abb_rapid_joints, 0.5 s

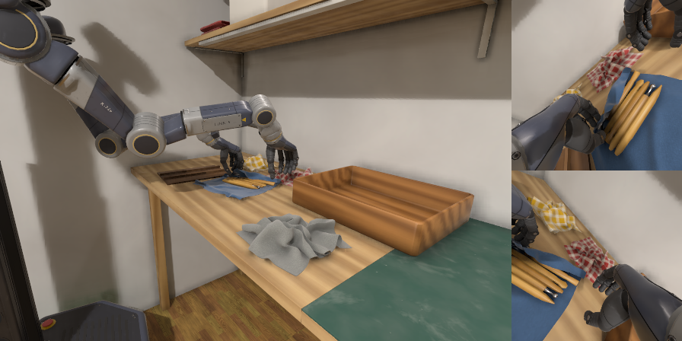R joints -12 51 34 54 2 -69 -47, 681 -165 829, 4 3 -100, 88 47 5, 45, tips 15 17 125, 21 76 126, 3 77 126, -13 77 122, -27 79 109. L joints -15 31 -16 72 -16 -67 38, 602 25 794, 10 0 -99, -99 -8 -10, 17, tips 15 -34 124, 21 -69 125, 4 -63 125, -13 -62 122, -28 -64 109. Torso joints 554. Base. Camera 226 -893 1070, 44 86 -27, 89 -46 1
T_ROB_R: MoveAbsJ [-12.3,50.8,34.4,53.7,2.2,-69.3,-46.8], vmax, fine, tool0;
T_ROB_R: g_MoveTo 45.2;
T_ROB_R: Set_thumb [15.1,16.6,124.7];
T_ROB_R: Set_index [21.4,76.5,125.8];
T_ROB_R: Set_middle [3.4,77.1,125.6];
T_ROB_R: Set_ring [-12.6,77.1,121.9];
T_ROB_R: Set_little [-27.2,79.1,108.8];
T_ROB_L: MoveAbsJ [-14.6,31.2,-16.5,72.0,-16.5,-66.7,37.9], vmax, fine, tool0;
T_ROB_L: g_MoveTo 16.8;
T_ROB_L: Set_thumb [15.4,-34.1,123.6];
T_ROB_L: Set_index [20.8,-68.5,124.6];
T_ROB_L: Set_middle [4.0,-63.2,125.2];
T_ROB_L: Set_ring [-13.0,-62.0,121.7];
T_ROB_L: Set_little [-28.0,-63.6,109.4];
Set_torso [553.7];
Set_base [0.0,0.0,0.0];

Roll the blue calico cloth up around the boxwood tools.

T_ROB_R: g_MoveTo 45.4;
T_ROB_R: Set_thumb [15.3,16.7,124.7];
T_ROB_R: Set_index [20.6,76.4,126.1];
T_ROB_R: Set_middle [3.4,77.1,125.5];
T_ROB_R: Set_ring [-12.6,77.3,122.0];
T_ROB_R: Set_little [-27.2,79.2,108.8];
T_ROB_L: MoveAbsJ [-13.0,31.3,-16.0,76.4,-13.7,-70.0,32.9], vmax, fine, tool0;
T_ROB_L: g_MoveTo 26.4;
T_ROB_L: Set_thumb [14.6,-25.9,124.5];
T_ROB_L: Set_index [20.8,-67.5,125.6];
T_ROB_L: Set_middle [4.0,-67.2,125.2];
T_ROB_L: Set_ring [-13.0,-68.0,121.7];
T_ROB_L: Set_little [-28.0,-69.9,109.4];
